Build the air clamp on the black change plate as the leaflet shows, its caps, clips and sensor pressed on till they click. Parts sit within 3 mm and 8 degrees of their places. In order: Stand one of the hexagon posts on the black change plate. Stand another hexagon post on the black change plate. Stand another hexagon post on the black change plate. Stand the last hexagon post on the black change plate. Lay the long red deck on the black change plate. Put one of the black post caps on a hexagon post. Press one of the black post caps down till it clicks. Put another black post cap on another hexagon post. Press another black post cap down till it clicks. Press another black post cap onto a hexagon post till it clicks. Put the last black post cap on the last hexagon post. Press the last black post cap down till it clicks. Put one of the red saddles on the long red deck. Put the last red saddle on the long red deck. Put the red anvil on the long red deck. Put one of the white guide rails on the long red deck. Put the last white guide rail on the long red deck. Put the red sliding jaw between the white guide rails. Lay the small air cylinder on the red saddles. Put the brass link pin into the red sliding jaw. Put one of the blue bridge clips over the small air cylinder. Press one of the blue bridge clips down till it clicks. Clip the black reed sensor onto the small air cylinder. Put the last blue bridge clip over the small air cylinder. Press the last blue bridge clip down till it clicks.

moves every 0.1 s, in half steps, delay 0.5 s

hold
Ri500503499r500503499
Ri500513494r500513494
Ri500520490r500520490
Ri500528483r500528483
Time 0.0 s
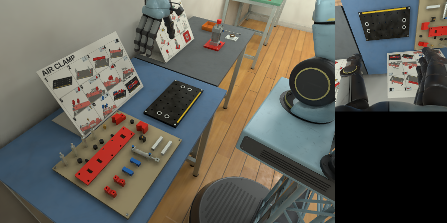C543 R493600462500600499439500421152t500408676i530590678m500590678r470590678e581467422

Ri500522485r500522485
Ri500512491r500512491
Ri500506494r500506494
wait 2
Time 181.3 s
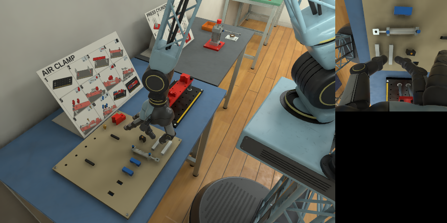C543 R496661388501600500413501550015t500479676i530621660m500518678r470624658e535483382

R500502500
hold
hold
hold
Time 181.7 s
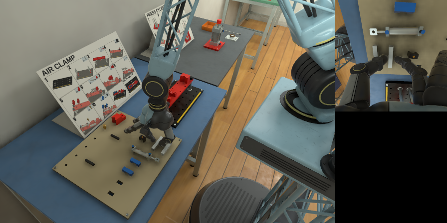C543 R496666388501600500413501550016t500479676i530623658m500519678r470624658e531486383

Rt500503500m500497500
Rt500505500m500496500
Rm500496500
Rt500505500m500496500
Rt500501500m500499500
Rt500502499i500498502m500495498r500499500
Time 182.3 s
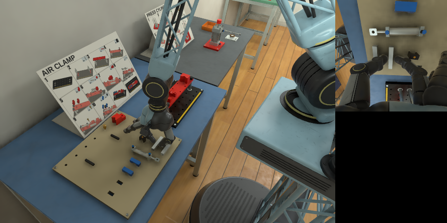C543 R496667388501600500413501550016t500479676i530625657m500519678r470624658e530487383

Rt500505497i500493506m500491496r500496503
Rt500506497m500490496r500492507
R500486500t500507497i500492506r500492506
R500464500t500506498i500492506r500494504
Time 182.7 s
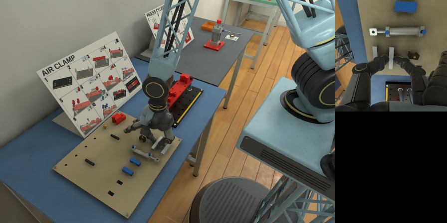C543 R496666388501600500413501550009t500483676i530625657m500516678r470624658e530487383

R505436514i500492506r500495504
R515414536i500492505r500493505
R527414568i500492505r500492505
R538436596i500492505r500497502
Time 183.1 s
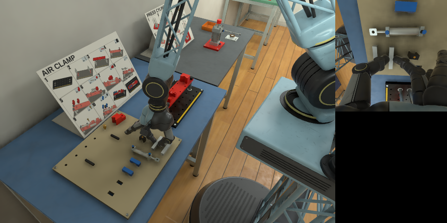C543 R496666388501600500413501550007t500484675i530618662m500515677r470615666e531486383

R543456615i500492505
R543466622i500492505r500499500e544480551
R546470622i500493503r500499500
R545472619
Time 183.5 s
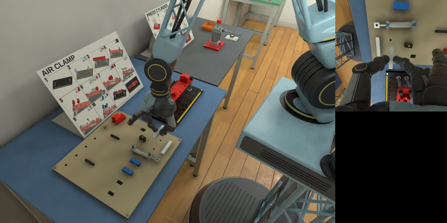C543 R499649396501600500413501550007t500484675i530608669m500515677r470607671e546475386

R546472622r500496502
R545472624i500498501r500495503
R544482618
R543498610m500490496r500496502
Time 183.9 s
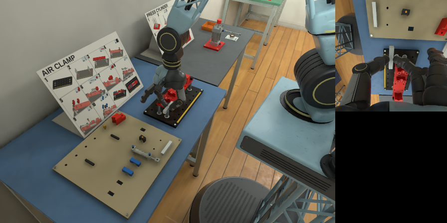C543 R508641421501600499413501550007t500484675i530599675m500515677r470604672e557470398

R532522587
R518548549
R506556519
R501544506r500499500
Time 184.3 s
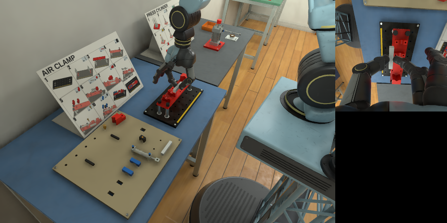C543 R518636447501600499413501550007t500484675i530596676m500515677r470600674e565468409

R502526501
R501512498
Rr500498501
hold
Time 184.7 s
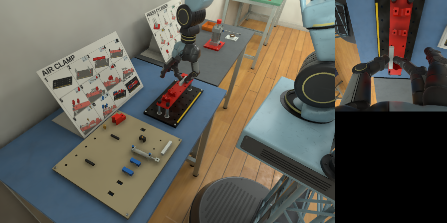C543 R523644460501600499413502550007t500484675i530595676m500514677r470598676e561473419

hold
hold
hold
R500500500
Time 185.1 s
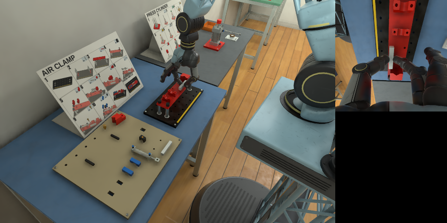C543 R523647460501600499413501550007t500484675i530595676m500514677r470596676e558475421

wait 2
R500500500500500503500
R503502500504500505500
R503502500504500508500
R504502498504500508500
R503502500504500508500
R501502498
R501506498
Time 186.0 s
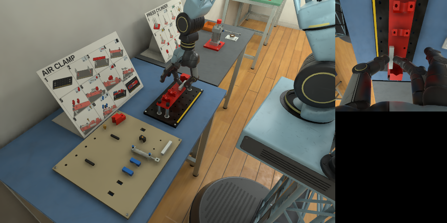C543 R523648460500600500413501550007t500484675i530595676m500514677r470595677e559475422

R500510500
R500510500
R500510500
R500510500
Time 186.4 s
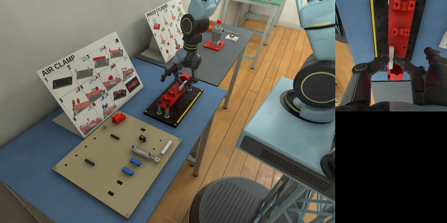C543 R523648460494600503413493550007t500484675i530595676m500514677r470595677e562474423

R499510502
R502508501
R500500500
hold
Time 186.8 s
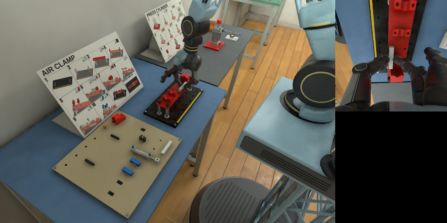C543 R523650460494600503413494550007t500484675i530595676m500514677r470595677e560475424

R500500500
hold
hold
hold
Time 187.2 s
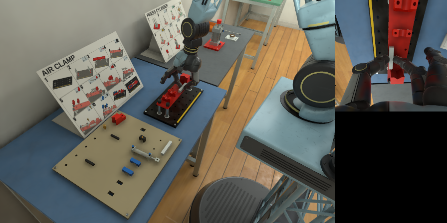C543 R523651460494600503413493550007t500484675i530595676m500514677r470595677e560476425

Rt500505498m500492497
Rt500502499m500497499
Rt500499500m500501500
hold
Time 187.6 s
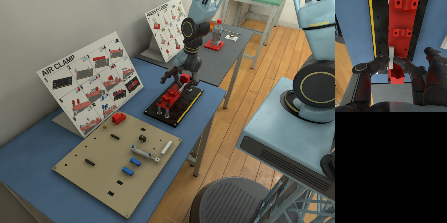C543 R523651460494600503413493550007t500484675i530595676m500514677r470595677e560476425

Rt500499500m500501500
Rt500499500
Rt500497500m500502500
hold
Rt500498500
Ri500515492r500515492
Rt500499500i500519489m500501500r500520488
R500496500t500499500i500519488r500521487
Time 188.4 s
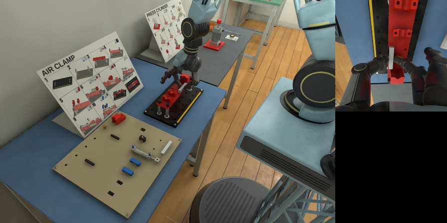C543 R523651460494600503413493550013t500481675i530595676m500517678r470595677e560476425

R500492500t500498500i500516489m500502500r500516489
R500476500i500512491r500511491
R500462497t500498500i500508494r500507494
R494454468498500499500i500503497
R483458432500500497500i500503497
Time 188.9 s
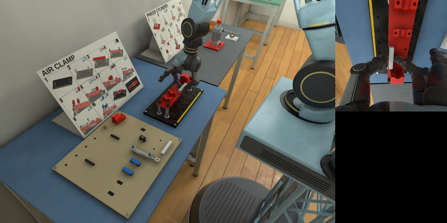C543 R523651460494600503413493550015t500480676i530609669m500518678r470609669e560476425

R475480404500500497500i500502498
R471504388498500496500
R471514386
R472516384497500498500
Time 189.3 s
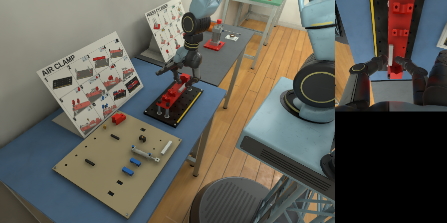C543 R523645459494600503414493550019t500478676i530623659m500520678r470623658e563473421

R472514384497500498500
R471516386
R472516384497498498500
R472514384
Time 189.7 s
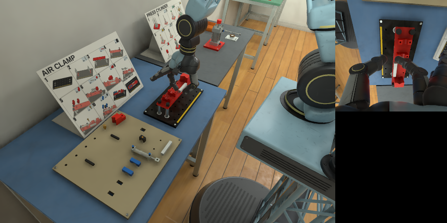C543 R517643435497600502413496550019t500477676i530625657m500520678r470624657e561469404

R471514388497500498500
R472516394
R477524410498500499500
R485536434498500499500
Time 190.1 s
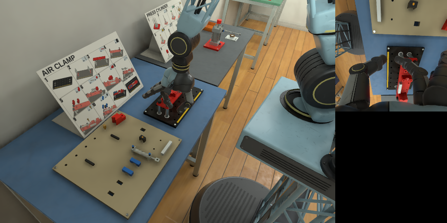C543 R511646410499600501413498550019t500477676i530625657m500520678r470624657e555470392

R490538460
R496534485
R501522496
R500510500
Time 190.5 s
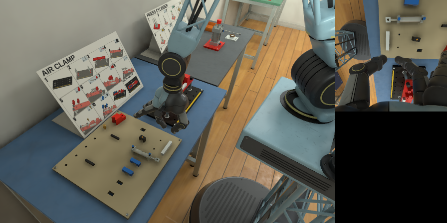C543 R506649389500600501413500550019t500477676i530625657m500520678r470624657e550472381

R502504501
hold
hold
R500500500
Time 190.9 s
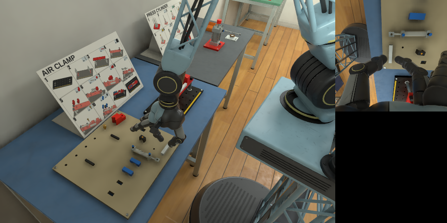C543 R504657382501600500413501550019t500477676i530625657m500520678r470624657e542478376

hold
hold
R500512500500500497500t500501500m500499500
R500524500t500503499i500497503m500495498r500497502
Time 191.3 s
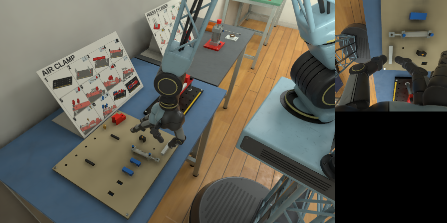C543 R504658382500600500413500550019t500477676i530625657m500520678r470624657e541479377

R500530500t500501500i500499500m500499500r500501500
R500528500t500503499i500498502m500496499r500499501
R500520500t500505499i500495504m500493498r500494505
R500516500t500500501i500503497m500501500r500501499
R500510500m500504502
R500506500
